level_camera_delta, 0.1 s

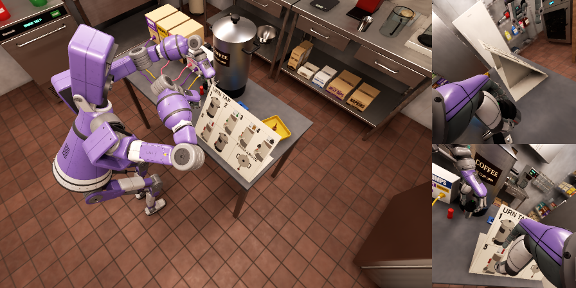R -111 797 653, 0 100 0, 91 0 42, 20, tips 15 22 124, 15 71 125, 7 44 74, -10 40 66. L -50 876 879, 0 100 -1, -63 1 78, 39, tips 16 -19 124, 24 -73 125, 5 -73 125, -10 -43 56. Base. Camera 1872, 0 87 50, 100 0 0

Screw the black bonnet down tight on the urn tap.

R500500500t500500500i500500500m500500500r500500500 L500500501501470500503t500501500i500498500m500498500r500500500 B500500500
